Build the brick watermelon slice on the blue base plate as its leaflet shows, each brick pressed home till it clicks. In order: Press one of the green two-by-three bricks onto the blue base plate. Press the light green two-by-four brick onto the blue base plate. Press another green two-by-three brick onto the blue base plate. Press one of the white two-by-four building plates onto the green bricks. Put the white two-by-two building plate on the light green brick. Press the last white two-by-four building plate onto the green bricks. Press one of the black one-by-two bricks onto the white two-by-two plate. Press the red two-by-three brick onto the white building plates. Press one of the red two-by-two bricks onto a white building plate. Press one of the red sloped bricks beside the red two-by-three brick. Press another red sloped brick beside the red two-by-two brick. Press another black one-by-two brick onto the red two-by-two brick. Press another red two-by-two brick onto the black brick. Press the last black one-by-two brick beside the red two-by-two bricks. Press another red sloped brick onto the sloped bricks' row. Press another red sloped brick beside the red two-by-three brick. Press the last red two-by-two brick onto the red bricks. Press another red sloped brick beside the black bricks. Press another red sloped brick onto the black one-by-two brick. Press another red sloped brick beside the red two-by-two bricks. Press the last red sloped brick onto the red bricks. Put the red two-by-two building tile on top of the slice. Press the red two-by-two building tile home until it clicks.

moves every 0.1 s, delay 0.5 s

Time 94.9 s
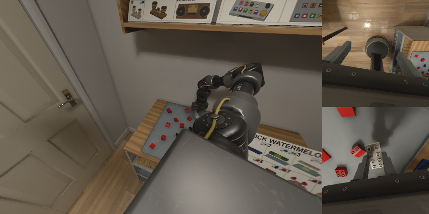C541 R580660403500600500596500527031e599552356 L365557270500600500558500582110e401491217 E446541

R562499474500473500500
R558500476500474500500
R550501479501478499500
R540503483501482499500
R529506488500487500500
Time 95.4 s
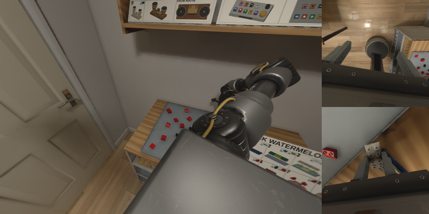C541 R615660389500600500571500571031e609544344 L365557270500600500558500582110e401491217 E446541

R518508492500492500500
R508506496500496499500
R503503499
R501501500
hold
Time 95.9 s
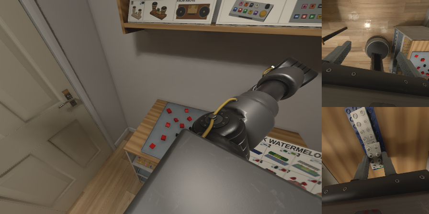C541 R642661378500600500536500593031e612546341 L365557270500600500558500582110e401491217 E446541

hold
R500505499
R500509499
R499508500500499500500
R499504500
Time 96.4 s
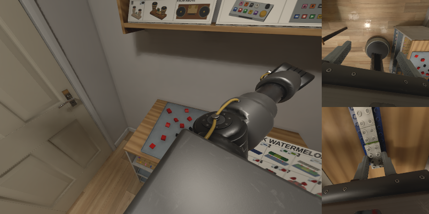C541 R645663377500600500531500595031e612548341 L365557270500600500558500582110e401491217 E446541

R499503500500500500500
R500504500e503508497
R501507501e508514491
R500512500e508520488
R500513500e505516492
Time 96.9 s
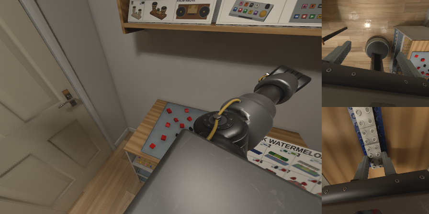C541 R645666376500600500530500595031e612551341 L365557270500600500558500582110e401491217 E446541

hold
hold
hold
R500510500
R500511500
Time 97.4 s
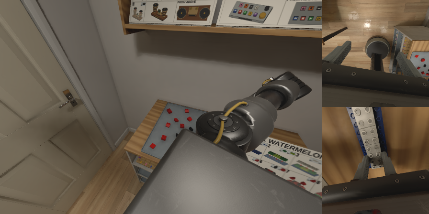C541 R646668378501600501531499595031e615556339 L365558270500600500558500582110e402491218 E446541

hold
R500510499
R499504499
R498499498499500501515
hold
R499500499
R500499499
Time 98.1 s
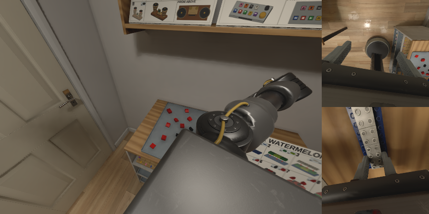C541 R646668378501600501531499595031e616556338 L365557270500600500558500582110e402491218 E446541

R500497500
R501493500
R500489500
R498484500500499500500
R493482500500498500500
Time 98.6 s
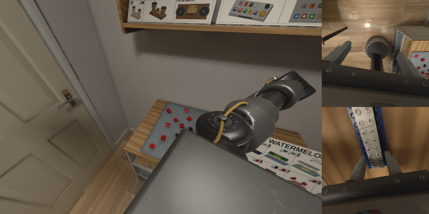C541 R644668376500600500531500595046e615555337 L365557270500600500558500582110e401491217 E446541

R480488500500495500500
R466495501500492500500
R450499502500488500500e499486498
R439500502500484500500e497489502
R433500502500483501500
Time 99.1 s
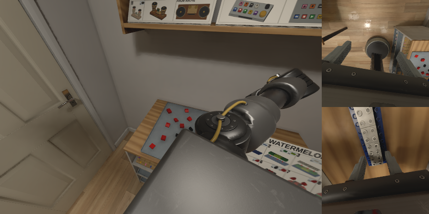C541 R644662376500600500530500596046e615549336 L365557270500600500558500582110e401491217 E446541

R432500502500483501500
R432501502500483500500
R430502502499483500500
R431504502499483500500e485511523
R433506503500483501500e484516524
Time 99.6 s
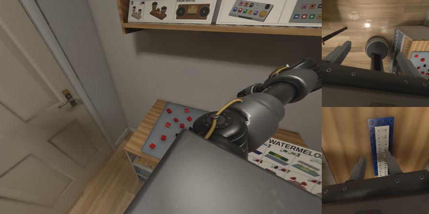C541 R620660377500600500509500600046e614542336 L365557270500600500558500582110e401491217 E446541

R437507503500484501500
R445507501500486500500
R457507500500489500500
R470507501500492500500
R483505500
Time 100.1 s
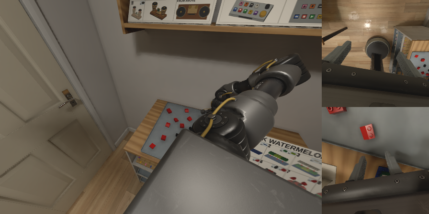C541 R584661378501600500477500597046e607545347 L365557270500600500558500582110e401491217 E446541

R492503500500498500500
R498501500
R499500500
hold
hold
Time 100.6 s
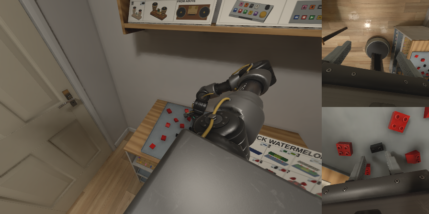C541 R560665379500600500457500590046e598552358 L365557270500600500558500582110e401491217 E446541

R501506500
R501512501500499501500
R501514501
R500512501
R500508499
R500504499500500500460
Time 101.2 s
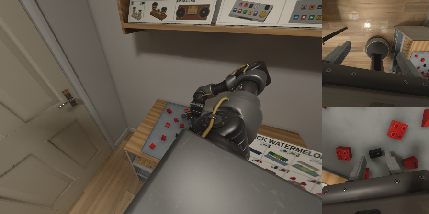C541 R558666379500600500457500590046e597553358 L365557270500600500558500582110e401491217 E446541

R500501500500500500460
R499500500500500500460
R499500500500500500467
hold
hold
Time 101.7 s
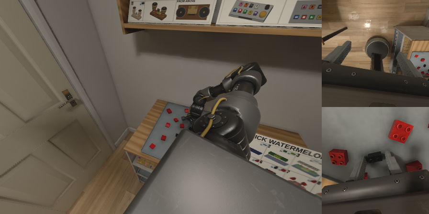C541 R559672379500600500456500590046e594555360 L365557270500600500558500582110e401491216 E446541

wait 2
R500494499
R500487499
R501479500
R502475500500501500500
R511480500500504500500
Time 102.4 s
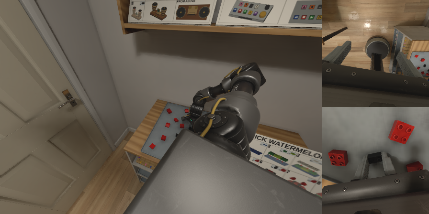C541 R559672379500600500456500590030e594555361 L365557270500600500558500582110e401491217 E446541

R522489500500507500500e515492485
R538494501500511500500e519490480
R552495501500516500500
R562494500500519500500
R566494500500520500500
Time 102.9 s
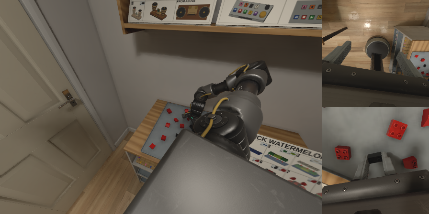C541 R559663379499600500457500590030e599550356 L365557270500600500558500582110e401491217 E446541

R566495501500520500500
R567497501500520499500e513498481
R566499502500520499500
R563500502500519500500
R555502501500516500500
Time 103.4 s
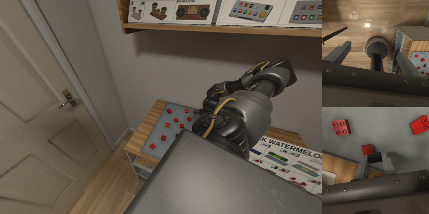C541 R585660380500600500482500598030e609543344 L365557270500600500558500582110e401491216 E446541

R543504500501513500500
R529506500501509499500
R518507500500506499500
R509506501
R503503501
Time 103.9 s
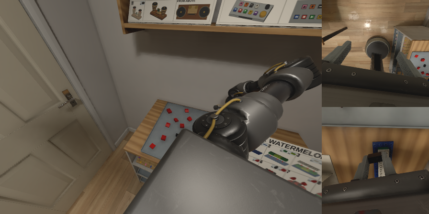C541 R619658381499600499518501598030e614544337 L365557270500600500558500582110e401491217 E446541

R501501500
hold
hold
hold
R499503499
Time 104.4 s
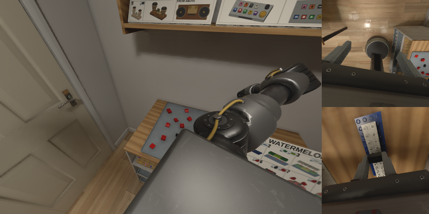C541 R631662381500600500531500595030e614548338 L365557270500600500558500582110e401491217 E446541

R499506499
R500506499
R500504500
R500503500
R500504499
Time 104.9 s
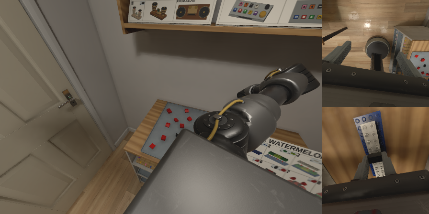C541 R631662381500600500530500595030e614548338 L365557270500600500558500582110e401491217 E446541

R500507499
R500510500
R500509500
hold
hold
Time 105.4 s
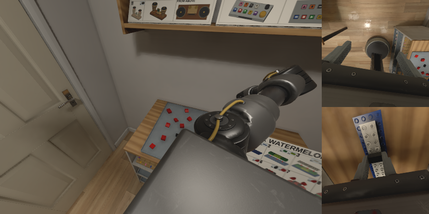C541 R631664381500600500531500595030e614550339 L365557270500600500558500582110e401491217 E446541

hold
R499504499
R499499499500500500516
hold
R499500500
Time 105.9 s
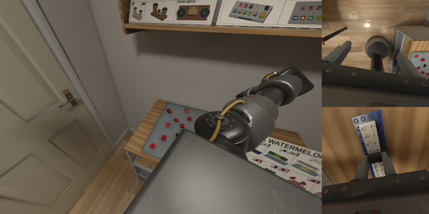C541 R632665381500600500531500595030e614551340 L365557270500600500558500582110e401491217 E446541

hold
R500498500
R501493501
R501488501
R500482500
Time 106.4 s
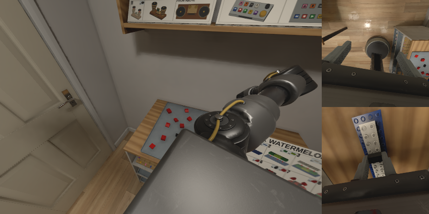C541 R631665380500600500531500595030e614550338 L365557270500600500558500582110e401491217 E446541

R497478500499501500500
R488483504500503500500
R477492510500505500500
R462498517500508500500
R450501523500511500500
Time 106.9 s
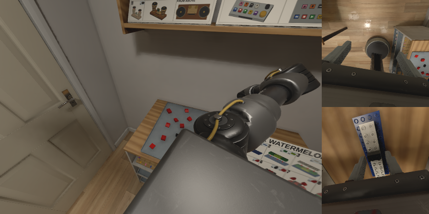C541 R631660381500600500531500595046e614546337 L365557270500600500558500582110e401491216 E446541

R442501526500513500500e489511518
R441500526500513500500
R438500527500513501500
R439502527499513501500
R439504527500513500500
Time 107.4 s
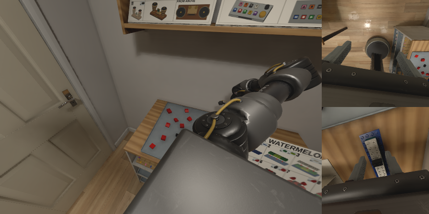C541 R615656388500600500542500591046e612544340 L365557270500600500558500582110e401491217 E446541

R438506528500514500500
R439507527500514500500
R439507527500513500500
R439508527500513500500
R439508527500513500500
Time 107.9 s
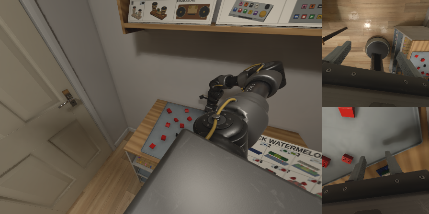C541 R583656402500600500563500578046e601551354 L365557270500600500558500582110e401491217 E446541

R439508527500513500500e446517526
R441507527501513500500
R445505525501512500500
R452505521500510500500
R463505516500508500500
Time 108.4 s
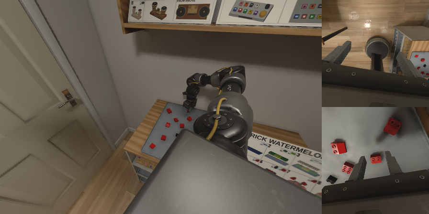C541 R550660416500600500580500559046e578562371 L365557270500600500558500582110e401491217 E446541

R474506511501506500500
R486505506
R494502503500501500500
hold
R500500500
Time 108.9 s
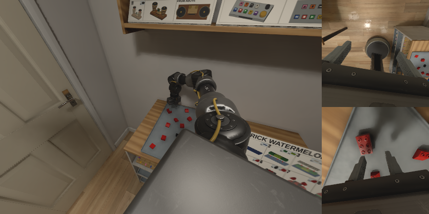C541 R523664428500600499591501542046e549570379 L365557270500600500558500582110e401491217 E446541

hold
hold
R500506499
R501512499
R501514499
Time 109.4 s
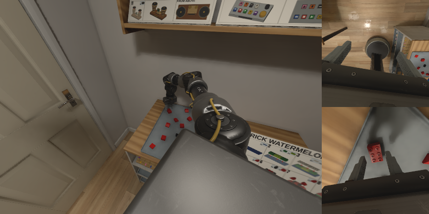C541 R519665430500600500592501539046e543572380 L365557270500600500558500582110e401491217 E446541

R500511500
R500508500
R500504500501501500460
R499502500501501500460
R500500500500500500460
R500500500500500500461
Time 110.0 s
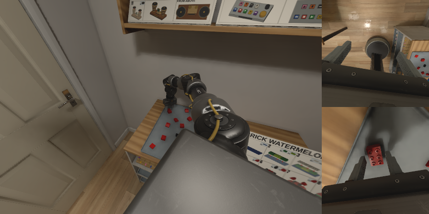C541 R519670430500600499592500539046e541575379 L365557270500600500558500582110e401491217 E446541

hold
hold
hold
hold
hold
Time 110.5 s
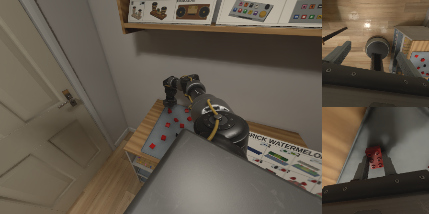C541 R519672430500600500592500538030e541576379 L365557270500600500558500582110e401491217 E446541

R500494500
R500487500
R500478500
R503474499500499500500
R510480495500497500500
R521489490499496500500
R535495484499493500500e542486492
R549497479500490500500
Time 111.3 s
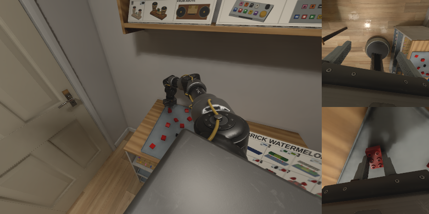C541 R519668430500600500592500538030e544573379 L365557270500600500558500582110e401491217 E446541

R557496475500489500500
R560493473500488500500
R562492472499487500500
R561492473499487501500
R561492472499487500500
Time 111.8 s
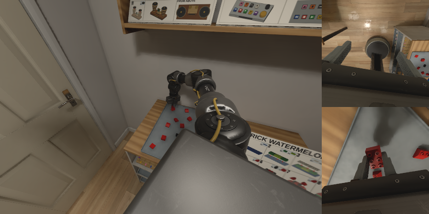C541 R531661425500600500589500546030e563565376 L365557270500600500558500582110e401491217 E446541

R561492472500488500500
R562493473500488500500e539483467
R562494473500488500500e534485467
R562496473500487500500
R560498473500487500500
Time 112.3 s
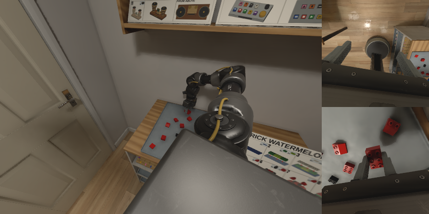C541 R563657411500600500576500566030e591557363 L365557270500600500558500582110e401491217 E446541

R561499473500488500500
R561499473500488500500
R560499474500488500500e514492478
R558499474500488500500e513496479
R550501478500490500500e509499485
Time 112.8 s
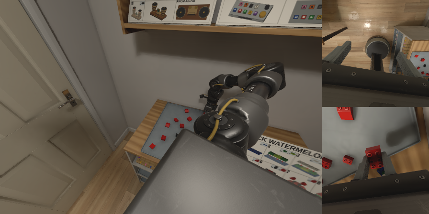C541 R596655397500600500558500581030e608548346 L365557270500600500558500582110e401491217 E446541

R540504482500492499500
R527506488500494499500
R517507492500496499500
R508506496
R502504499
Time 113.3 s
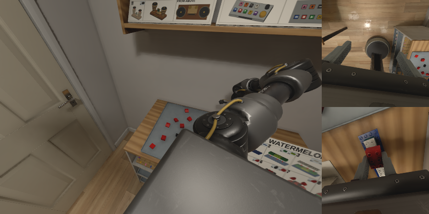C541 R628654383499600500539501592030e615544335 L365557270500600500558500582110e401491217 E446541

R500502500500500500500
R500500500
hold
hold
R500504499
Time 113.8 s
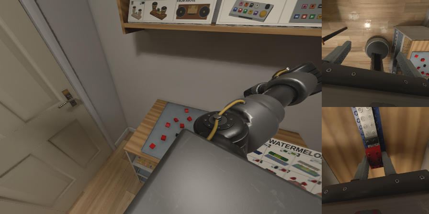C541 R639657378500600500531500595030e616546334 L365557270500600500558500582110e401491217 E446541

R500509499
R499512500
R498511500
R498508500
R499506500
R500505500
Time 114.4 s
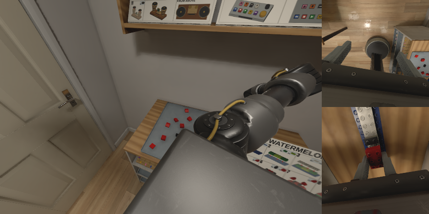C541 R639659378500600500531500595030e616548335 L365557270500600500558500582110e401491217 E446541

R500505500
R501509499
R501514499
R501513499
hold
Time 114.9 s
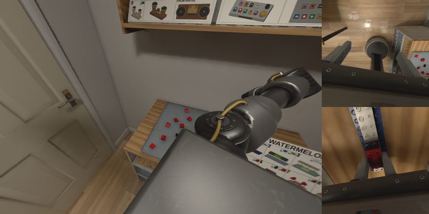C541 R638664378500600500531500595030e615551336 L365557270500600500558500582110e401491217 E446541

hold
R499505499
R499499498499500500516
R499499498
R500500499
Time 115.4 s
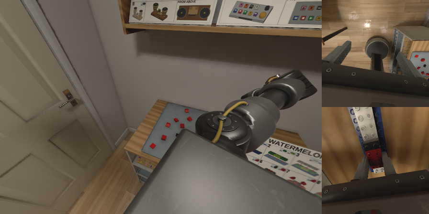C541 R640665379500600501531499595030e616553338 L365557270500600500558500582110e402491218 E446541

hold
R500497500
R501493501
R501488501
R500482500
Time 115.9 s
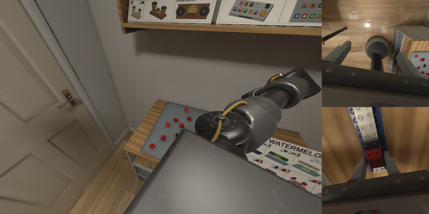C541 R638665377500600500531500595046e615551335 L365557270500600500558500582110e401491216 E446541

R496478498500499500500
R488483496500498500500
R477492494500496500500
R462498491500494501500
R450500487500492501500
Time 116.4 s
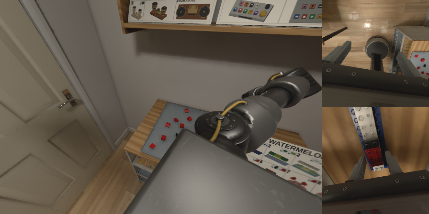C541 R638662378500600500531500595046e616548335 L365557270500600500558500582110e401491217 E446541

R441500485500490500500
R437500484500489500500
R435503484500489500500e497501506
R435507484500490501500
R436512484499490501500
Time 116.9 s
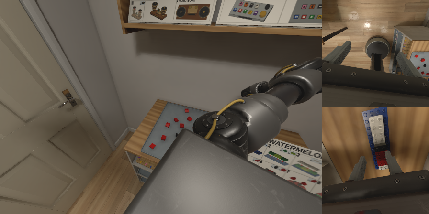C541 R626656375500600500524500597046e617540331 L365557270500600500558500582110e401491217 E446541

R439514485499489500500
R443513486500490500500
R449512487500492501500
R462510490500494501500
R473508493500495500500
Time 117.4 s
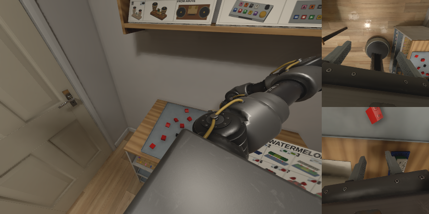C541 R592658366500600500505500600046e614541336 L365557270500600500558500582110e401491217 E446541

R485505496
R493502498
hold
hold
hold
